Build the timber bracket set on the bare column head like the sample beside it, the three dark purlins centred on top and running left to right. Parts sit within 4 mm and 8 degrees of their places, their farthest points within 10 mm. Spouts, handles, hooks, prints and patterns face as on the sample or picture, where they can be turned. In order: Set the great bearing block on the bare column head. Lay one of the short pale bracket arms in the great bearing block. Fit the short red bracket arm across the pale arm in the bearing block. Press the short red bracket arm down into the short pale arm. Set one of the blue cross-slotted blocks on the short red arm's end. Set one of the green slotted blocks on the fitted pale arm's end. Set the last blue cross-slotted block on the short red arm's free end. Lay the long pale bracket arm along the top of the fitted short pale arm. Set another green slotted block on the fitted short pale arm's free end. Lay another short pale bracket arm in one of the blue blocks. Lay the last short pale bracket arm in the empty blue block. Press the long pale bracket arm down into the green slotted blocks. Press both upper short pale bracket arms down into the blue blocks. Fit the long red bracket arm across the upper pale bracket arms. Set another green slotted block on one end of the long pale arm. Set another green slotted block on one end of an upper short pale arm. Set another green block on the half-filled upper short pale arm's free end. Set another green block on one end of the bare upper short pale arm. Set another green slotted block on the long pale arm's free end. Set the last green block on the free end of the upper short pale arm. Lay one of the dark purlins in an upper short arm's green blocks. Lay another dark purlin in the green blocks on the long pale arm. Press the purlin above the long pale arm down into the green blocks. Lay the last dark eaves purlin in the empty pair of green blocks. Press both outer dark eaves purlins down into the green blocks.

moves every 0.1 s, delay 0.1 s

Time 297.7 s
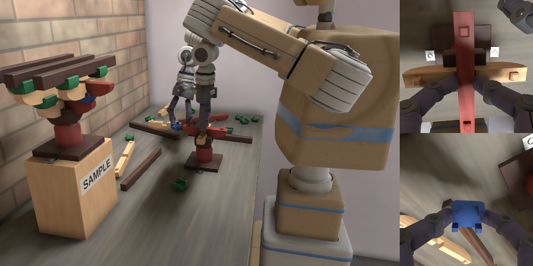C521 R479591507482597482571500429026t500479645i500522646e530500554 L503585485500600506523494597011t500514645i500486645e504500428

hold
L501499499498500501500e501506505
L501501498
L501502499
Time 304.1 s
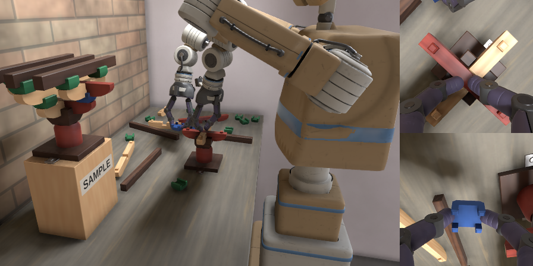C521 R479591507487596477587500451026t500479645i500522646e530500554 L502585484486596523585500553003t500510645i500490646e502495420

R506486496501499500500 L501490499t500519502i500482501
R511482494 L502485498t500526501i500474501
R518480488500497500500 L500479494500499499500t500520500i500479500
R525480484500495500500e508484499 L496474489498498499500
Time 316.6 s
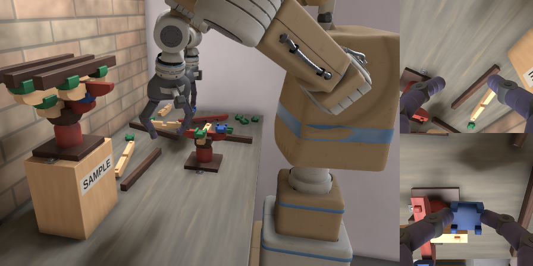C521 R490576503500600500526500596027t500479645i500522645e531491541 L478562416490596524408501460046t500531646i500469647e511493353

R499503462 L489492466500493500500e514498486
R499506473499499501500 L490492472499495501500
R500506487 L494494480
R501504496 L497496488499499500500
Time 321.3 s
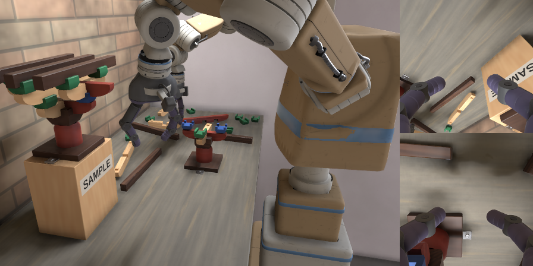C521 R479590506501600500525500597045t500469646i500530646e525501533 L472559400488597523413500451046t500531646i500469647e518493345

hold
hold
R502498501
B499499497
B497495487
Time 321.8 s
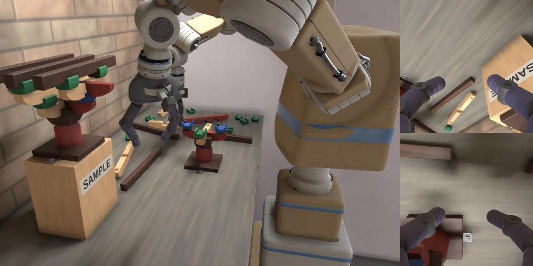C521 R479591506501600500525500597045t500469646i500530646e524502533 L472559400488597523413500451046t500531646i500469647e518493345

L502498502 B493490473
B489485458
B486481446
B484478437
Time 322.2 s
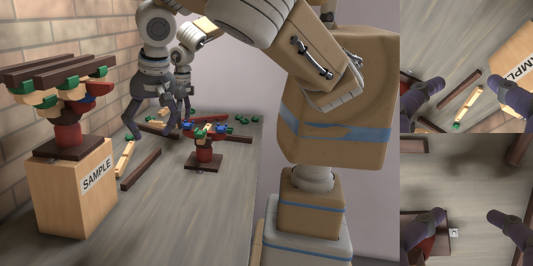C521 R486591517501600500532500595045t500469646i500530646e534502541 L472559412490597524410501457046t500531646i500469647e513492353

B481476429
B480474425
B480474425
B481475429
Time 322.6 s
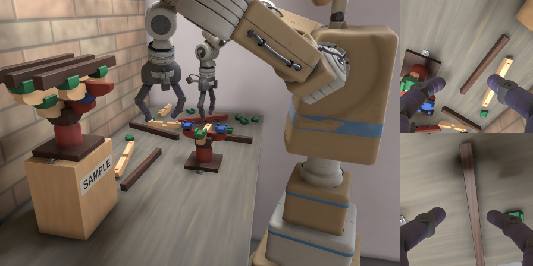C521 R510591543501600500550500587045t500469646i500530646e561502557 L475559443494597525403501476046t500531646i500469647e504492377

B482477435
B485480444
B488484454
B492489469
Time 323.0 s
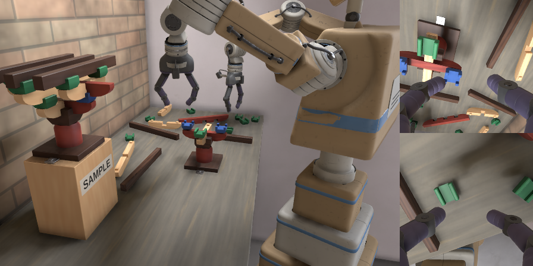C521 R537591563501600499566500575045t500469646i500530646e590502567 L484559472499597526400500496046t500531646i500469647e499493402

B496494484
hold
hold
hold
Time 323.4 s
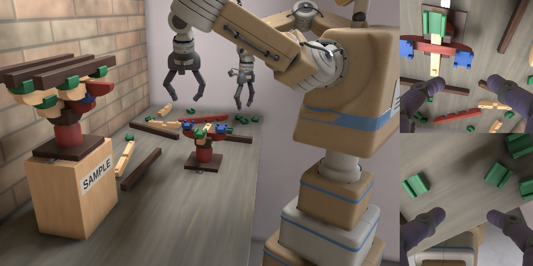C521 R546591568500600499570500571045t500469646i500530646e599502569 L487559480501597526400500502046t500531646i500469647e499493410

hold
hold
hold
hold
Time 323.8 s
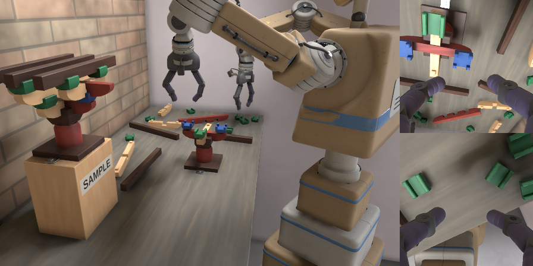C521 R546591568501600499570500571045t500469646i500530646e599502569 L487559480501597526400500501046t500531646i500469647e499493409

R502500504 L496502500t500499500i500502500
R502501508500499500500 L490506500t500495499i500508498
R501502515500497500500 L482513500t500499500i500501500
R501503520500494500500 L474519500t500494499i500509498
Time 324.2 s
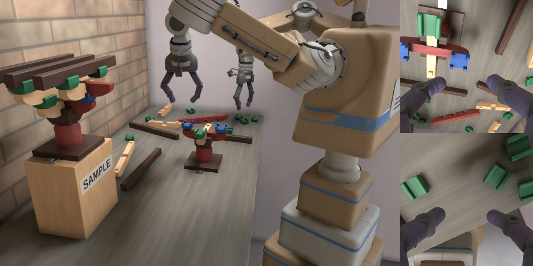C521 R546591570501600499570500572045t500469646i500530646e599502569 L485560480501597526400501501042t500530646i500471646e498493410

R501504523500491501500 L465525500t500501501i500498501
R501504523500489501500 L460528500
R501504523501488501500e496512501 L457530500
R502504521501487500500e495514500 L457530500
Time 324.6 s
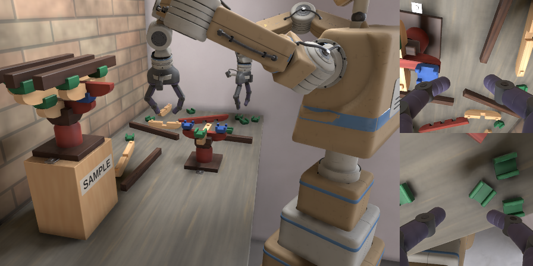C521 R546593579500600499561500580045t500469646i500530646e599504571 L470571480502597526400501502038t500528646i500473646e495498414

R502505520500487500500e495514500 L457531500e488523526
R502505520500488501500e495513499 L459532500e489527528
R502508521500488501500 L460533500e490529534
R502510522501489500500 L460534500e493530544
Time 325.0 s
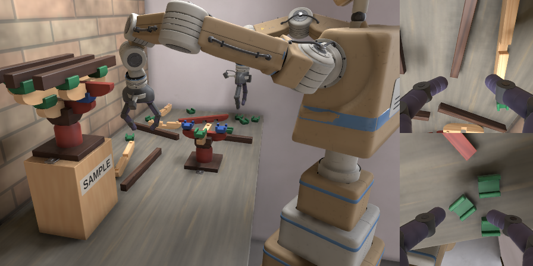C521 R545596588500600500545500589045t500469646i500530646e598509572 L452585480502597526400502502041t500529646i500472647e490507424

R502511518501492500500 L467532501e497530545
R502510512500495500500 L476527501e500529540
R502508507 L487518500e500523527
R502504502 L496509500e502514513
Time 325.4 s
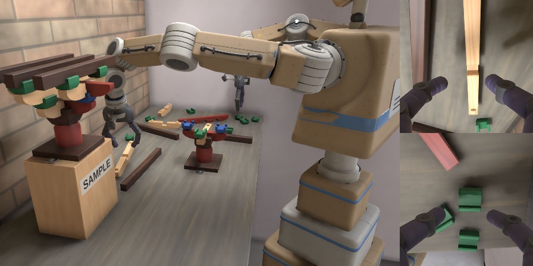C521 R545601596501600500533500594045t500469646i500530646e596515571 L437599480502597525400501502041t500529646i500471647e489518441

L501504500e501509508
R503499499 Le501504505
hold
L503498499
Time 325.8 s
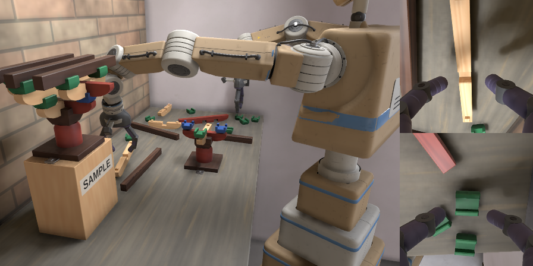C521 R545602597501600500533500595045t500469646i500530646e596516571 L435602481501597526400501502041t500529646i500471647e489521444

hold
hold
R504499499 L504498499
L505498499
R504498499
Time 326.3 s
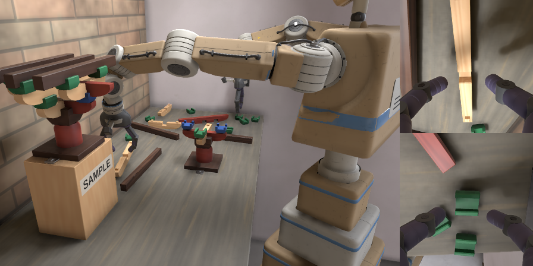C521 R545602597500600500533500594045t500469646i500530646e596516571 L435602481501597526400500501041t500529646i500471647e489521443

hold
hold
hold
R503507500 L504505500t500494500i500505500
R504516500 L504511500
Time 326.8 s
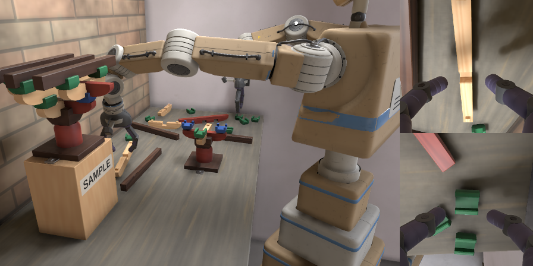C521 R545602597500600500533500594045t500469646i500530646e596516571 L435602481501597526400500501041t500529646i500471647e489521443

R504519500 L504515499t500494500i500505500
R503518500501500501500 L504514499t500494500i500505500
R503515499 L503512499t500494500i500505500
R503511499 L503508499t500494500i500505500
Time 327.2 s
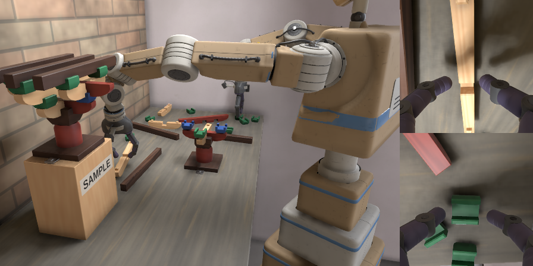C521 R546610597500600500533500595045t500469646i500530646e596521572 L436608481501597526400501502028t500522646i500477647e488525443

R503505499 L503503500t500494500i500505500
R503501499 Lt500494500i500505500
Lt500494500i500505500
Lt500494497i500509496
